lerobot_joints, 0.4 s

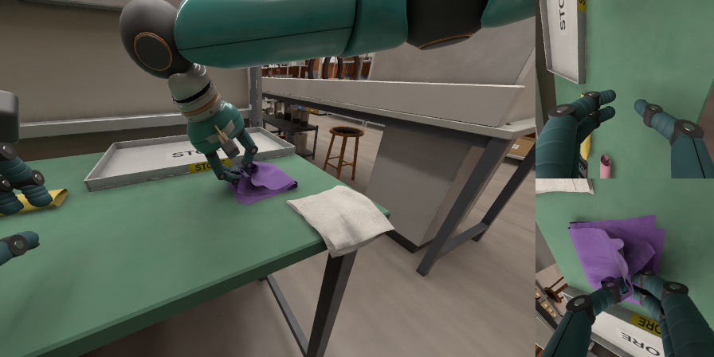R joints 83 34 -75 86 58 -102 -25, 527 -147 34, 24 -43 -87, 0 90 -45, 0, tips 0 -4 146, 12 9 147, -12 8 147. L joints 86 57 -84 138 -138 84 -72, 417 109 87, 61 -6 -79, -79 -6 -61, 22, tips 0 20 145, 12 -19 146, -12 -19 146. Torso joints 483. Base. Head -26 29. Camera 190 -39 206, 79 -38 -48, -44 -90 0
{"right_j1.pos": 82.8, "right_j2.pos": 34.1, "right_j3.pos": -75.4, "right_j4.pos": 86.4, "right_j5.pos": 58.4, "right_j6.pos": -102.3, "right_j7.pos": -25.1, "right_grip.pos": 0, "right_thumb_x.pos": 0.0, "right_thumb_y.pos": -3.7, "right_thumb_z.pos": 146.0, "right_index_x.pos": 11.5, "right_index_y.pos": 8.8, "right_index_z.pos": 147.0, "right_middle_x.pos": -11.5, "right_middle_y.pos": 8.5, "right_middle_z.pos": 147.2, "left_j1.pos": 86.2, "left_j2.pos": 56.5, "left_j3.pos": -84.3, "left_j4.pos": 138.1, "left_j5.pos": -138.1, "left_j6.pos": 83.9, "left_j7.pos": -71.6, "left_grip.pos": 18, "left_thumb_x.pos": 0.0, "left_thumb_y.pos": 20.4, "left_thumb_z.pos": 145.1, "left_index_x.pos": 11.5, "left_index_y.pos": -19.0, "left_index_z.pos": 146.4, "left_middle_x.pos": -11.5, "left_middle_y.pos": -19.4, "left_middle_z.pos": 146.0, "t1.pos": 483.3, "forward.pos": 0.0, "left.pos": 0.0, "turn_left.pos": 0.0, "pan.pos": -25.9, "tilt.pos": 28.5}

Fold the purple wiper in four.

{"right_j1.pos": 82.8, "right_j2.pos": 33.5, "right_j3.pos": -75.8, "right_j4.pos": 85.7, "right_j5.pos": 58.2, "right_j6.pos": -102.5, "right_j7.pos": -25.3, "right_grip.pos": 0, "right_thumb_x.pos": 0.0, "right_thumb_y.pos": 8.2, "right_thumb_z.pos": 140.0, "right_index_x.pos": 11.5, "right_index_y.pos": 0.2, "right_index_z.pos": 143.4, "right_middle_x.pos": -11.5, "right_middle_y.pos": -1.5, "right_middle_z.pos": 143.3, "left_j1.pos": 86.2, "left_j2.pos": 56.6, "left_j3.pos": -84.3, "left_j4.pos": 138.1, "left_j5.pos": -138.1, "left_j6.pos": 83.8, "left_j7.pos": -71.6, "left_grip.pos": 18, "left_thumb_x.pos": 0.0, "left_thumb_y.pos": 21.1, "left_thumb_z.pos": 145.1, "left_index_x.pos": 11.5, "left_index_y.pos": -18.9, "left_index_z.pos": 146.4, "left_middle_x.pos": -11.5, "left_middle_y.pos": -19.9, "left_middle_z.pos": 146.0, "t1.pos": 483.4, "forward.pos": 0.2, "left.pos": -0.1, "turn_left.pos": 0.0, "pan.pos": -25.7, "tilt.pos": 28.5}
